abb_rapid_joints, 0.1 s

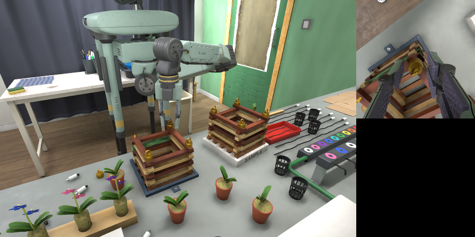R joints -63 104 63 131 61 100 141, 537 -36 138, 0 0 -100, 56 83 0, 36. Torso joints 581. Base. Camera 1097 -297 471, -79 41 -46, 47 88 -1
MoveAbsJ [-63.4,104.3,62.7,131.0,60.9,99.7,140.6], vmax, fine, tool0;
g_MoveTo 36.2;
Set_torso [581.4];
Set_base [0.0,0.0,0.0];

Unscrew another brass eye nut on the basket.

MoveAbsJ [-63.3,104.4,62.8,130.9,60.9,99.7,140.6], vmax, fine, tool0;
g_MoveTo 13.2;
